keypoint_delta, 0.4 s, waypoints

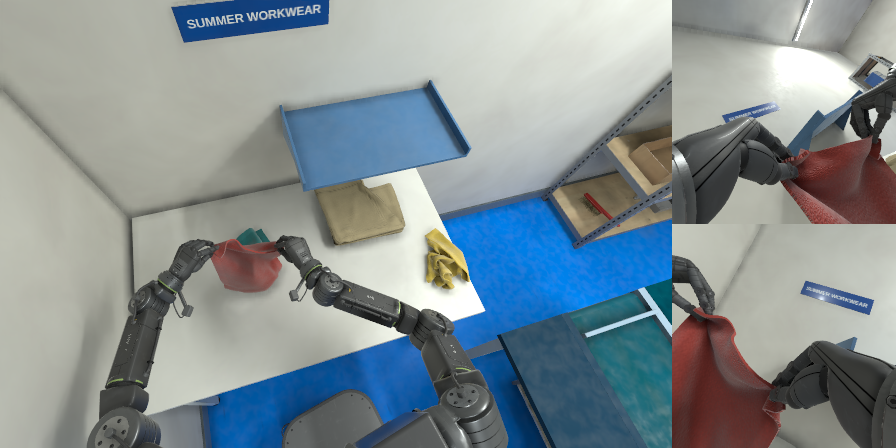R -113 928 411, -62 65 45, -23 -69 68, 0, tips 14 32 106, 18 43 106, 6 44 106, -10 38 102, -24 40 92. L -281 875 377, 48 53 70, -30 85 -44, 0, tips 13 -31 106, 19 -44 106, 2 -41 106, -10 -39 102, -23 -40 91. Base. Camera 1214, 5 88 47, 100 -6 0

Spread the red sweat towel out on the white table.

R481483486520507514515505510t504537480i497480490m499490495r500500500l500500500 L480507490503505492504506493t505463479i496523489m502510494 B500500500
